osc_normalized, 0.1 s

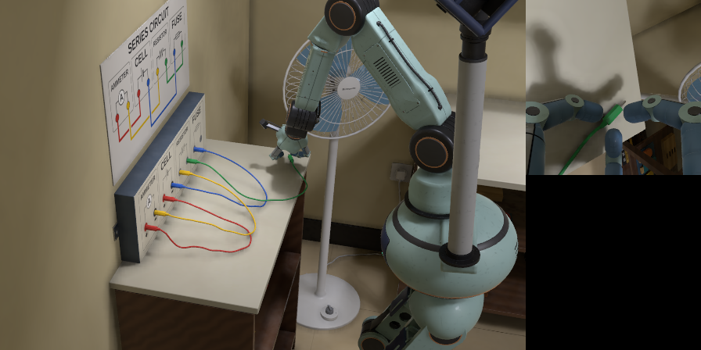R 403 -280 42, 25 -56 -79, -63 -71 30, 24, tips 0 -20 133, 17 10 132, -17 10 132. Base. Camera 86 1525 1122, 18 -82 -54, -97 -22 2

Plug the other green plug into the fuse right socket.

[-0.007, 0.003, -0.006, 0.000, 0.000, 0.000, 0.66, 0.000, 0.000, 0.000, 0.000, 0.000, 0.000, 0.000, 0.000, 0.000, 0.000, 0.000, 0.000]
